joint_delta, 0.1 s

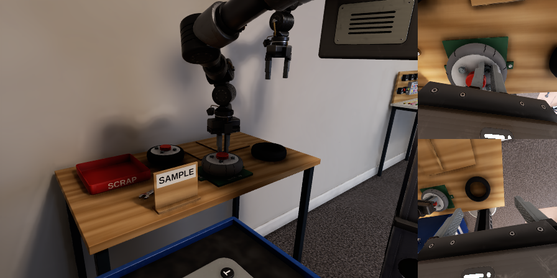R joints 114 43 -121 124 -69 6 -2, 440 -300 1170, 0 0 -100, -19 -98 0, 110. L joints 69 -2 -106 67 -68 -14 129, 485 10 914, 0 0 -100, -52 -86 0, 15. Torso joints 946. Base. Camera -58 769 1255, 60 -74 -30, -78 -63 1

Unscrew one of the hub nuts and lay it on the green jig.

R501500500500500501500500 L534487432517543547266513 B500500500
